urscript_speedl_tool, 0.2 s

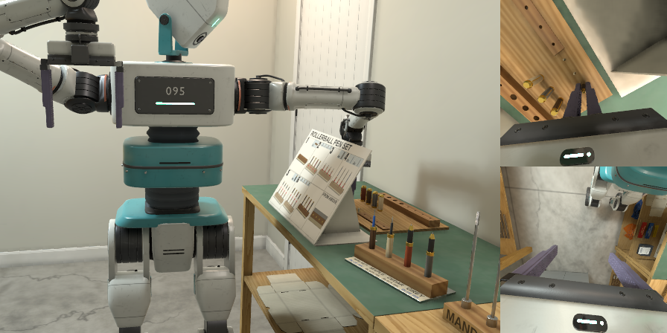R -347 135 1039, 0 100 0, 98 0 20, 128. L 356 450 1642, 0 100 0, -98 0 18, 11. Base. Camera 486, 1 21 98, 100 -3 0

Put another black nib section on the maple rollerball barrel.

speedl(in_tool([0.000, 0.000, 0.000, 0.00, 0.00, 0.00]), a=5) # right
rq_move(0) # right
speedl(in_tool([0.000, -0.001, -0.055, 0.00, 0.01, -0.13]), a=5) # left
rq_move(254) # left
set_base([0.000, 0.000, 0.00])
